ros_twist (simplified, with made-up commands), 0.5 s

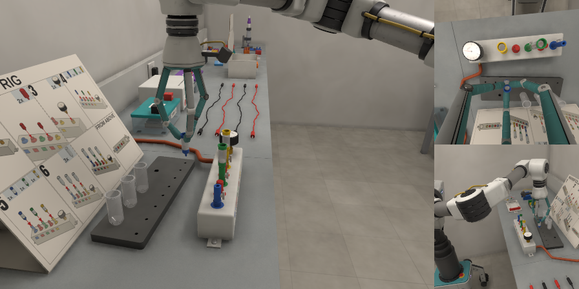R 674 -211 127, 1 0 -100, 51 86 0, 10, tips 0 -10 198, 10 6 199, -11 6 199. Camera 486 400 393, 17 -89 -41, -98 -19 1

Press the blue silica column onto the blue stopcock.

twist: {linear: {x: -0.131, y: 0.185, z: 0.041}, angular: {x: 0.00, y: 0.00, z: 0.00}}
gripper: {position: 0.000}
thumb: {thumb_x: 0.000, thumb_y: 0.000, thumb_z: 0.000}
index: {index_x: 0.000, index_y: 0.000, index_z: 0.000}
middle: {middle_x: 0.000, middle_y: 0.000, middle_z: 0.000}
